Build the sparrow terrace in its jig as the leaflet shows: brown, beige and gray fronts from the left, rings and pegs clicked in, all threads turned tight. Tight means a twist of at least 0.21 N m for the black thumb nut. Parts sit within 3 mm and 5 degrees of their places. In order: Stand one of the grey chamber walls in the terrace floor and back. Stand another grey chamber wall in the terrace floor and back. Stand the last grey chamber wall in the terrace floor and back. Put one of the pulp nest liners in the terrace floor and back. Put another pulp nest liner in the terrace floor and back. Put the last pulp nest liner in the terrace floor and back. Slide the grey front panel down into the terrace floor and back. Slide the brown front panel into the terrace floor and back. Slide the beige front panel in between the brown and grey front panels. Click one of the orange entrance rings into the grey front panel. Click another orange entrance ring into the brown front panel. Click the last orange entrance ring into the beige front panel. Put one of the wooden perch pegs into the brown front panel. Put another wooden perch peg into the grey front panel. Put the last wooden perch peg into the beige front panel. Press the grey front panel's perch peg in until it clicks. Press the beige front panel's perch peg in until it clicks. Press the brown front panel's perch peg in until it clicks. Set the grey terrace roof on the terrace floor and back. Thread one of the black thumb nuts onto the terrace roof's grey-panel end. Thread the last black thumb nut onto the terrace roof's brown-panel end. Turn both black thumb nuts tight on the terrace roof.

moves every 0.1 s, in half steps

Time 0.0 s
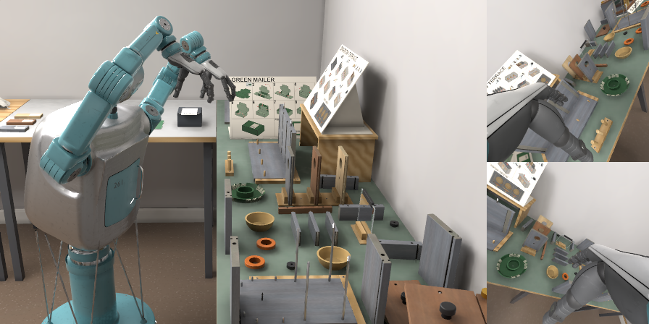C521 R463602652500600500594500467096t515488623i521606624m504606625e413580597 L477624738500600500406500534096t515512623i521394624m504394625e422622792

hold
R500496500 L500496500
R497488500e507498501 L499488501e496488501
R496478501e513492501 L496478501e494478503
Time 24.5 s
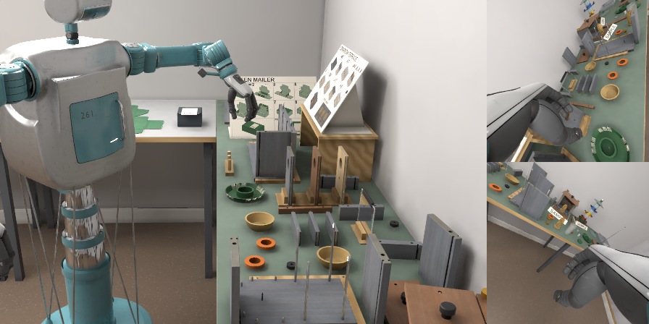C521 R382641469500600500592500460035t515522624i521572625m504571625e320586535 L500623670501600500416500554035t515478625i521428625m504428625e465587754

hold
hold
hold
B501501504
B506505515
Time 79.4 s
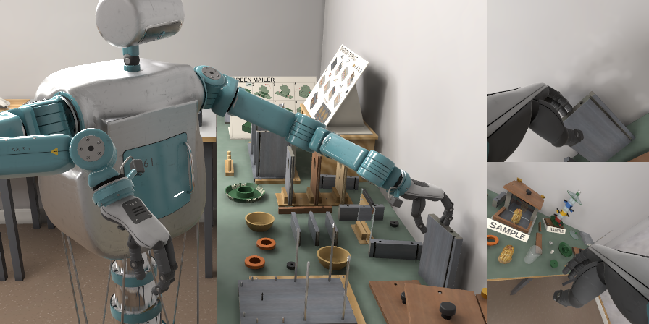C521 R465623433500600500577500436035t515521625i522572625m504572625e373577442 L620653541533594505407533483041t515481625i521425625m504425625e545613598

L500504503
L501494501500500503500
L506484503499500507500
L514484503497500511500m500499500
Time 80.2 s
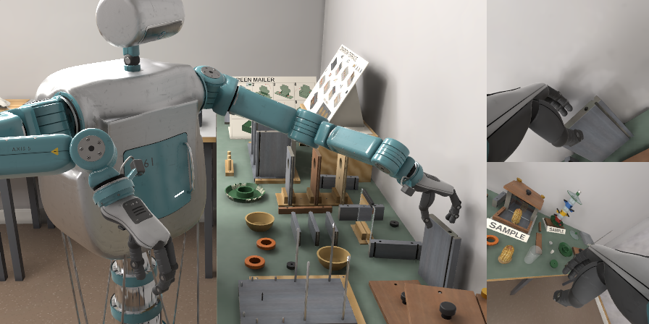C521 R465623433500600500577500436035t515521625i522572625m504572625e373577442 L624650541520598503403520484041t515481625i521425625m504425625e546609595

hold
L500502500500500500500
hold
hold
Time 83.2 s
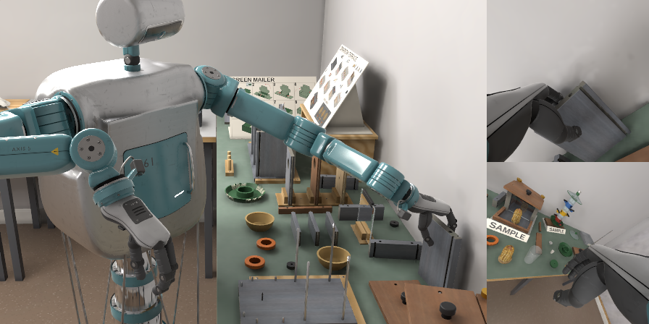C521 R465623433500600500577500436035t515521625i522572625m504572625e373577442 L624663541527596505405527483026t516474625i521432625m504432625e544614593

Lt500495500i500505500m500505500
Lt500495500i500505500m500505500
Lt499495500i500505500m500505500
Lt499495500i500505500m500505500
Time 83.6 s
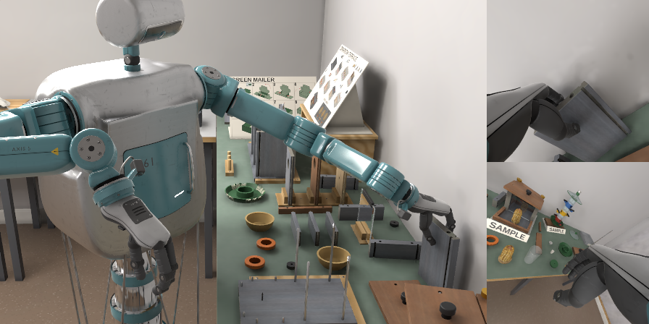C521 R465623433500600500577500436035t515521625i522572625m504572625e373577442 L624663541527596505405527483017t516469625i521437626m504437626e544614593

Lt500498499i500501499m500501499
Lt501491497i500505498m500502498
Lt501484495i500509497m500504498
Lt501481493i499511496m500506497
L499496501t501482494m500506498
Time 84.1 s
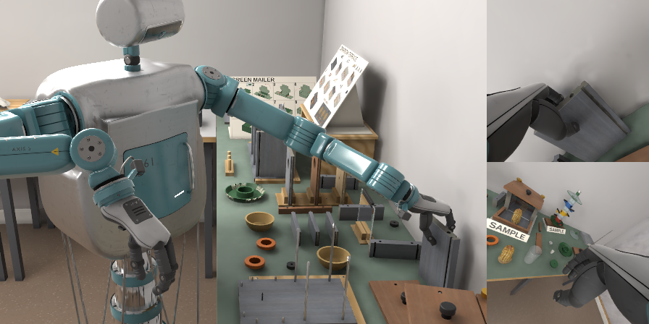C521 R465623433500600500577500436035t515521625i522572625m504572625e373577442 L624663541527596505405527483014t516467624i521438625m504438625e544614593

L487478501i499512496m500507498
L475454500
L465424499m500506498
L458400497
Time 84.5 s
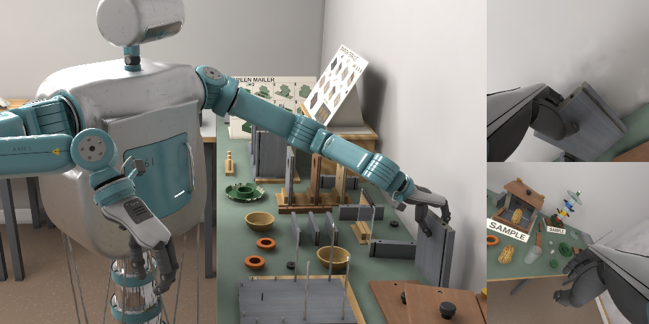C521 R465623433500600500577500436035t515521625i522572625m504572625e373577442 L620655541527596505405527483013t516467624i521439625m504439625e545613598

L455392500500506500500
L452398506501514501500e514466545
L453420513504524501500e511468557
L460440517504534501500
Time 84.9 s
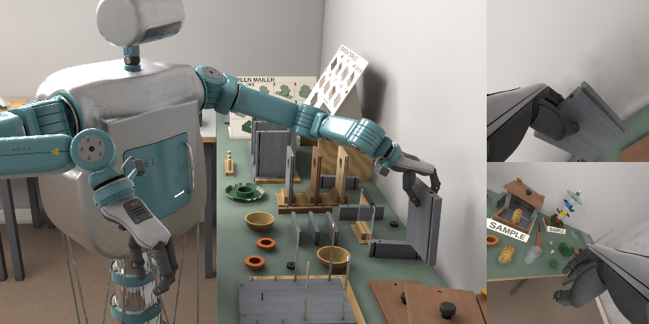C521 R465623433500600500577500436035t515521625i522572625m504572625e373577442 L611637542527596504404527489013t516467624i521439625m504439625e547607607

L465454518504538501500
L466456520504540501500
L463458520504540501500
L465458521503538503500
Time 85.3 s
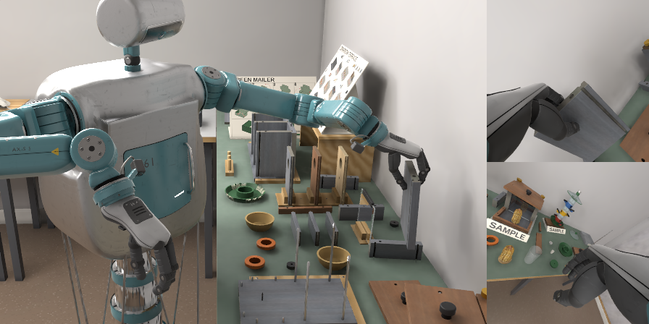C521 R465623433500600500577500436035t515521625i522572625m504572625e373577442 L603627546527596499406526520013t516467624i521439625m504439625e547603621

L466456520503538503500
L467456518504538501500
L465456518503538500500
L465456518503538500500
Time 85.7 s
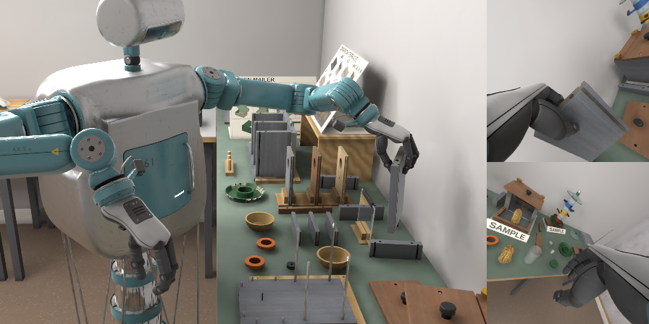C521 R465623433500600500577500436035t515521625i522572625m504572625e373577442 L596618550525597495415525546013t516467624i521439625m504439625e545598633

L466458520504538501500
L466458520503538503500
L466458520503540503500
L466456520504540501500
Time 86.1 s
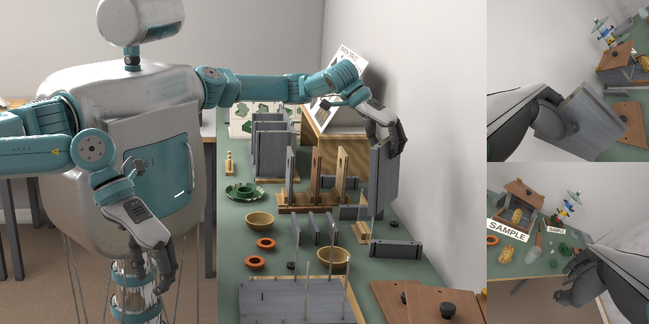C521 R465623433500600500577500436035t515521625i522572625m504572625e373577442 L588610554522597490431522569013t516467624i521439625m504439625e541592642

L466456520504538501500
L467458518504538501500
L467458518504538501500
L466458520504538501500
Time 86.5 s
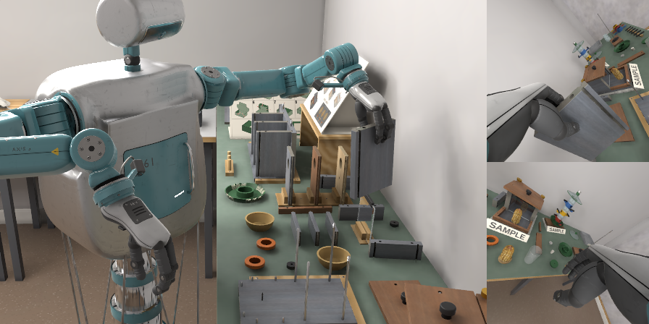C521 R465623433500600500577500436035t515521625i522572625m504572625e373577442 L582603557519598488450520584013t516467624i521439625m504439625e539588647

L465458518504538501500
L465458518504538501500e497484506
L467458518504538501500
L466458520504538501500
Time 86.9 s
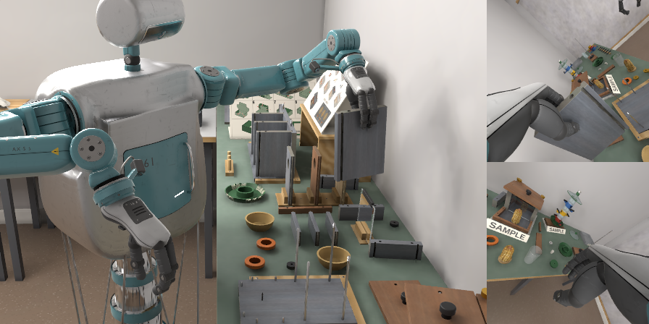C521 R465623433500600500577500436035t515521625i522572625m504572625e373577442 L575594561514598487475517595013t516467624i521439625m504439625e538585648

L466458517504540501500
L467460518504538501500
L473466516504530501500
L480474511503522503500
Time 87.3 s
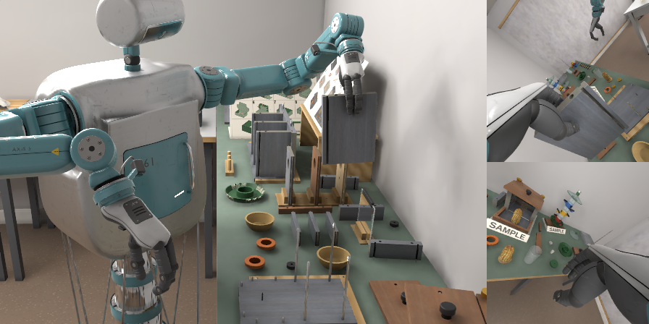C521 R465623433500600500577500436035t515521625i522572625m504572625e373577442 L567586565509599486504514599013t516467624i521439625m504439625e540584645

L489482506501514501500
hold
L497498500
hold
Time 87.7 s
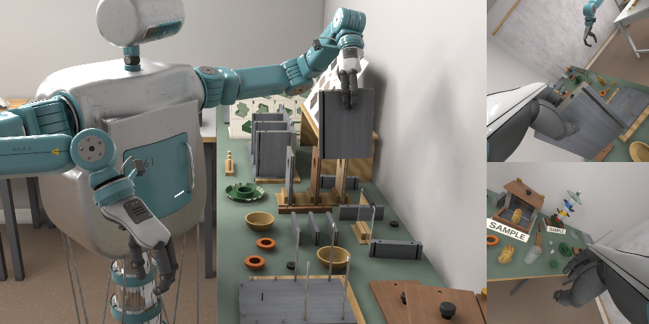C521 R465623433500600500577500436035t515521625i522572625m504572625e373577442 L566584566508599486510513599013t516467624i521439625m504439625e540584644

hold
B499501501
B495507506
B488516514
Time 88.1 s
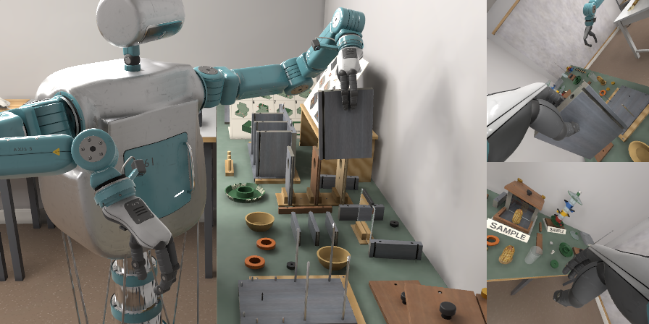C521 R466623434500600500577500436035t515521625i522572625m504572625e374577443 L565584567508599486509513599013t516467624i521439625m504439625e540584646

B481526523
B474534530
B469540535
B465544540
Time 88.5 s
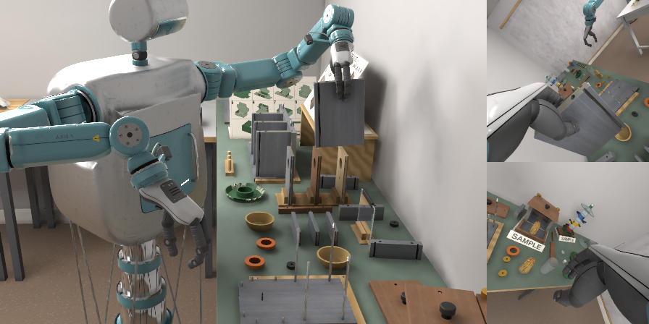C521 R478623456500600500582500443035t515521625i522572625m504572625e385577457 L566584598509599487501513599013t516467624i521439625m504439625e533584673

B462548543
B460550545
B460550545
B462548544
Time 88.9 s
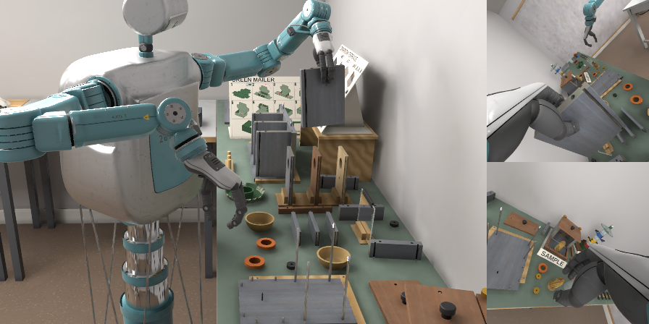C521 R491623488500600500589500454035t515521625i522572625m504572625e401577480 L561584639511599488489513598013t516467624i521439625m504439625e518584715

B465544541
B469539536
B474533530
B480526523
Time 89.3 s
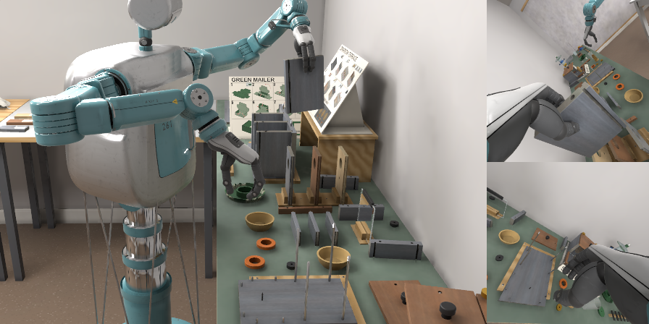C521 R501623524500600500594500466035t515521625i522572625m504572625e411577500 L551584683512599489476513596013t516467624i521439625m504439625e501584747

B487518515
B494509507
B498505505
B499511509
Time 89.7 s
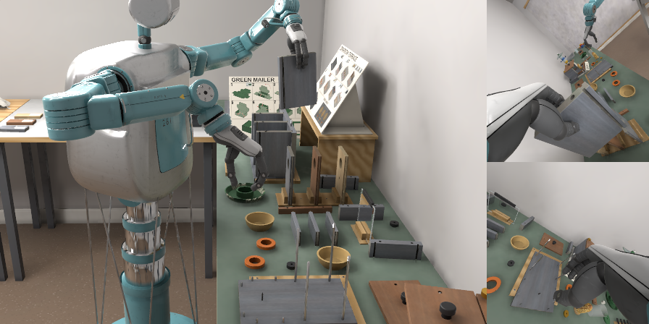C521 R503623532500600500595500469035t515521625i522572625m504572625e414577507 L548584693513599490473513595013t516467624i521439625m504439625e496584756

B497524516
Lt500482494i500510497m501506497 B495536524
B493546532
B491553537
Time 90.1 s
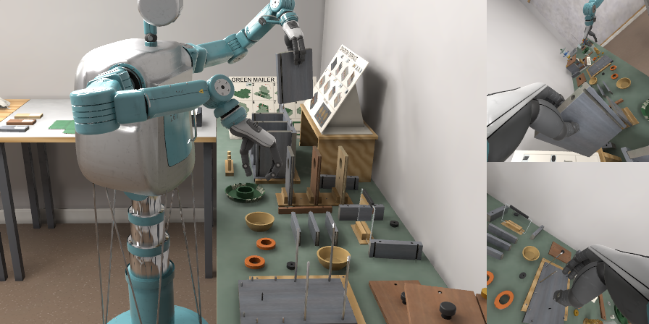C521 R512623548500600500597500474035t515521625i522572625m504572625e426577521 L547584711513599491467513594013t515467624i521439625m504439625e490584775

B490558541
B490562543
B490564544
B490563544
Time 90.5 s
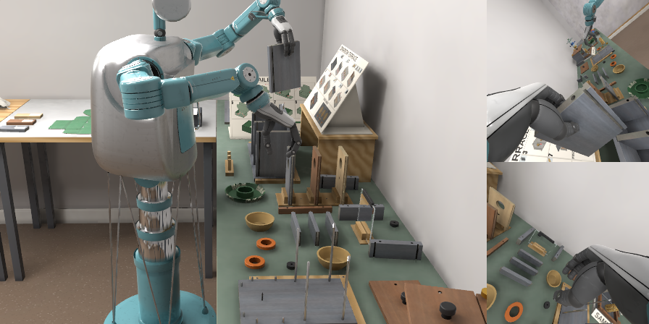C521 R528623593500600500599500488035t515521625i522572625m504572625e446577550 L540584759514599493454513588013t515467624i522439625m505439625e476584811

B490559542
B491554538
B492547533
L500496497 B494539528
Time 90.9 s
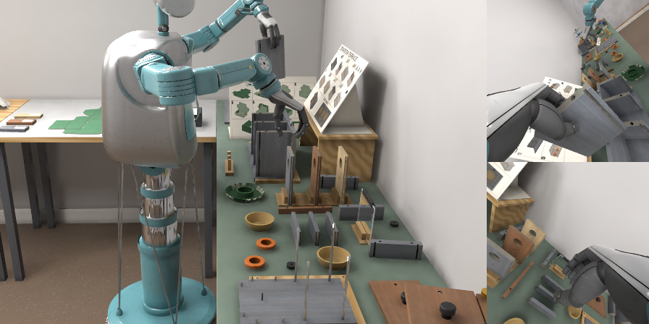C521 R537623631500600500600500500035t515521625i522572625m504572625e460577579 L528584798515599494444513582013t515467624i522439625m505439625e459584841

B496529521
B498518513
hold
hold
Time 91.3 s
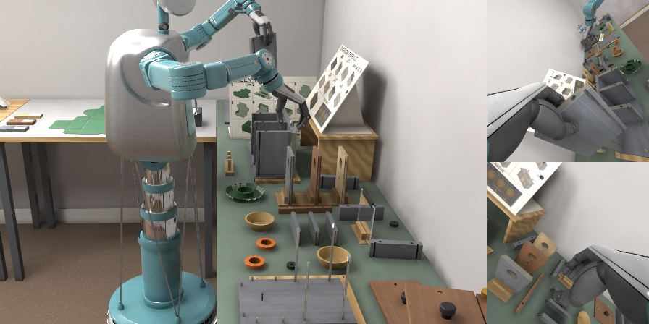C521 R539623646500600500600500505035t515521625i522572625m504572625e465577589 L523584812515599495440513579013t515467624i522439625m505439625e452584851

hold
Lt502482494
hold
hold
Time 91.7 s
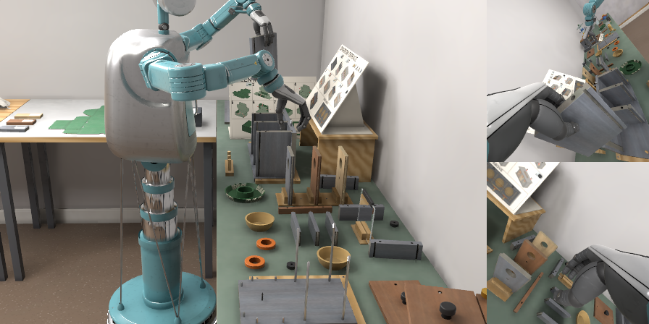C521 R539623645500600500600500505035t515521625i522572625m504572625e465577589 L523584810515599495441513579013t515467624i522439625m505439625e452584851

hold
hold
hold
hold
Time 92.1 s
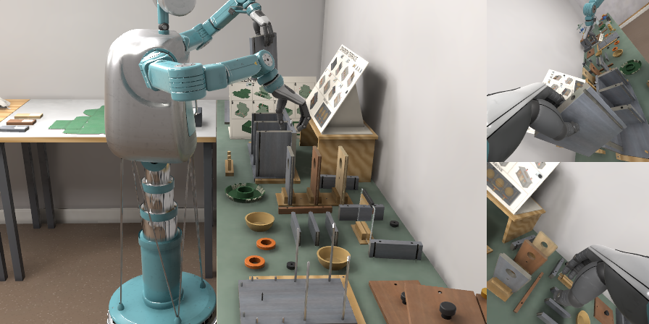C521 R539623645500600500600500505035t515521625i522572625m504572625e465577589 L523584810515599495441513579013t515467624i522439625m505439625e452584851

L499508499500510500500
L497520497501520501500
L497534497503528503500
L499540499501534504500
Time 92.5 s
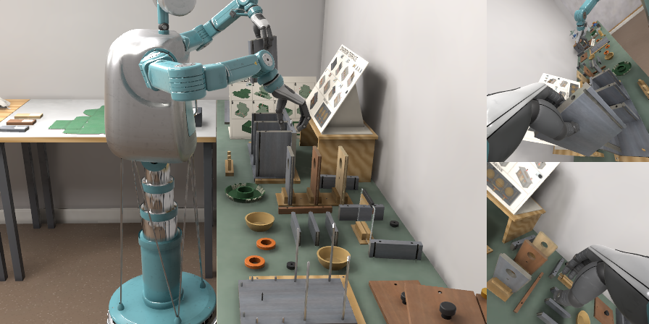C521 R539623645500600500600500505035t515521625i522572625m504572625e465577589 L523588810514599494451512586013t515467624i522439625m505439625e453585851

L497542497501536504500
L497542497501538504500
L497542497503538503500
L499546496503536503500
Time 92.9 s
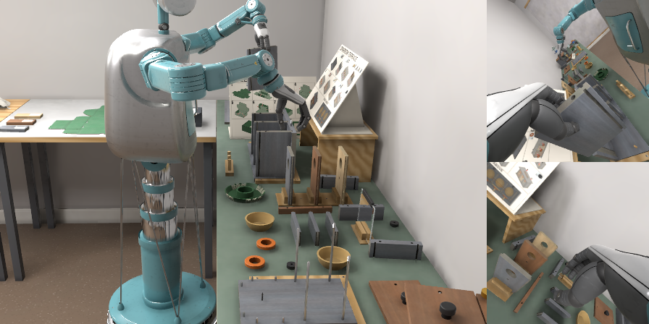C521 R539623645500600500600500505035t515521625i522572625m504572625e465577589 L522597810510599492472510596013t515467624i522439625m505439625e457589849

L497562497503534503500
L497580497501530504500
L499594499501518501500
L500602500
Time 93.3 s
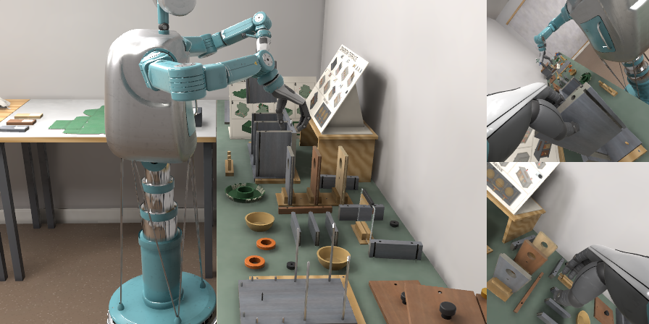C521 R539623645500600500600500505035t515521625i522572625m504572625e465577589 L522615809506600492496508600013t515467624i522439625m505439625e458594848

L499604499500502500500e473518507
L497604500t503482494i499511496
L500602500
L500598500
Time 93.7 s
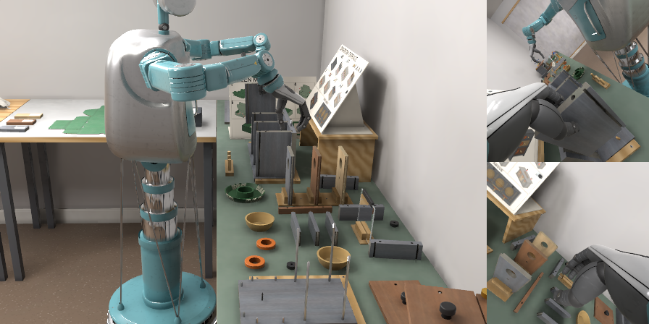C521 R539623645500600500600500505035t515521625i522572625m504572625e465577589 L522637809505600492497509600013t516467624i521439625m505439625e453599849

L500580500
L500556500
L500528500
hold
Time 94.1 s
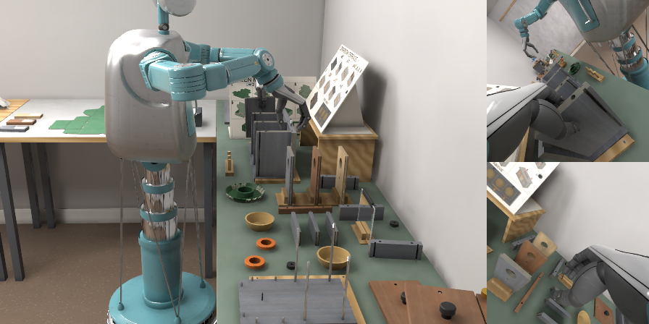C521 R539623645500600500600500505035t515521625i522572625m504572625e465577589 L522651809505600492496509600013t516467624i521439625m505439625e453603848

hold
hold
hold
hold
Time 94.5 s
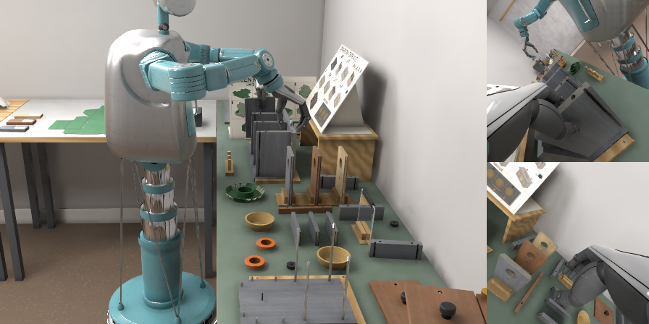C521 R539623645500600500600500505035t515521625i522572625m504572625e465577589 L522651809505600492496508600013t516467624i521439625m505439625e453603848

L500494500
hold
hold
hold
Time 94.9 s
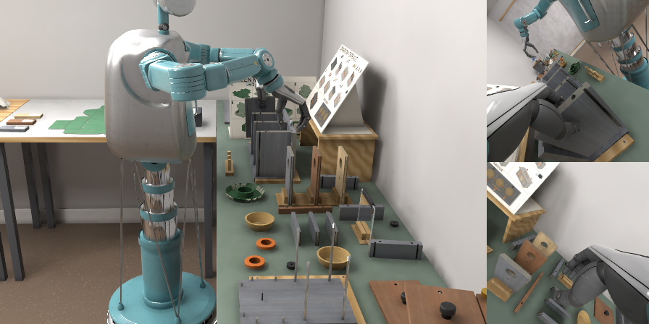C521 R539623645500600500600500505035t515521625i522572625m504572625e465577589 L522650809505600492496508600013t516467624i521439625m505439625e453603848

L506496497503500500500
L514496494504502501500
L516498496
L513498499
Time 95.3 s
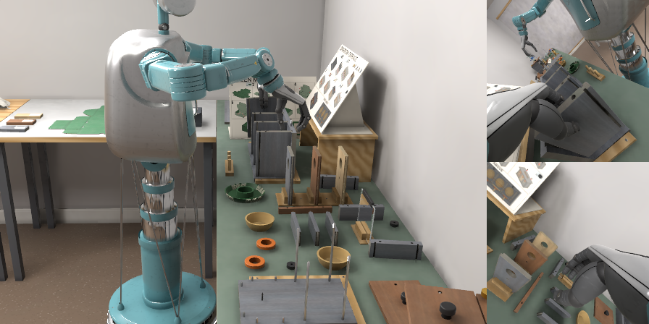C521 R539623645500600500600500505035t515521625i522572625m504572625e465577589 L524650809505600494497507600013t516467624i521439625m505439625e456604847

L510496501
L507496501
L504498499
hold
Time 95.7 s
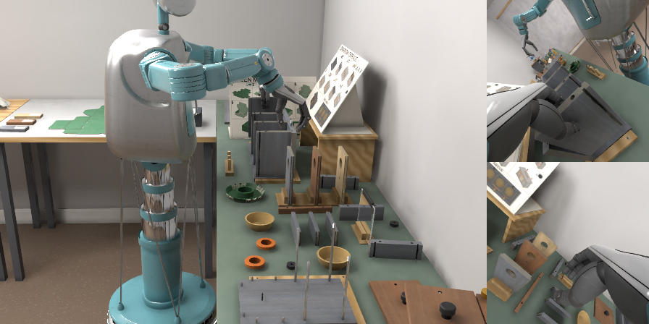C521 R539623645500600500600500505035t515521625i522572625m504572625e465577589 L526650809505600494497507600013t516467624i521439625m505439625e457605846

hold
hold
L496500496496502496500
L492504492493502493500
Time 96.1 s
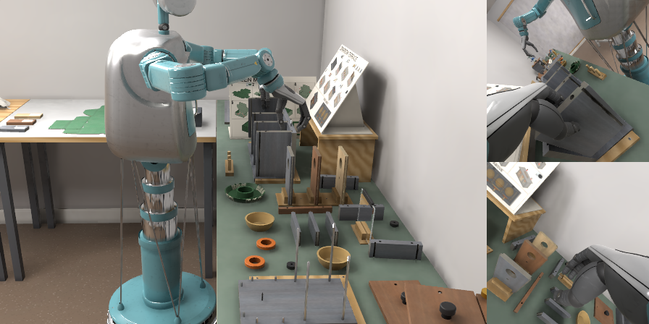C521 R539623645500600500600500505035t515521625i522572625m504572625e465577589 L526651808506599492498508600013t517467624i521439625m505439625e457605846

L494502492
hold
L504498499t500482493m500505498
L504498501
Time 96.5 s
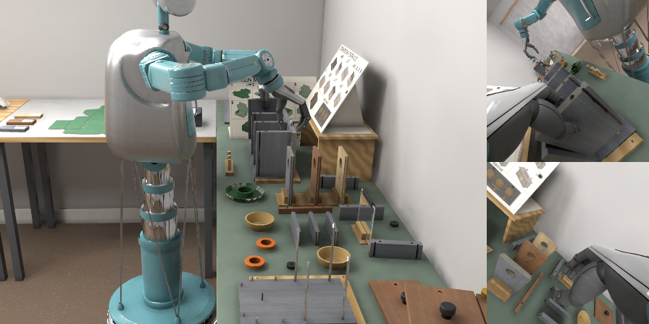C521 R539623645500600500600500505035t515521625i522572625m504572625e465577589 L526651807508599490498510600013t516467624i521439625m505439625e456605847

hold
L501496501
hold
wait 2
L506500500499500501500
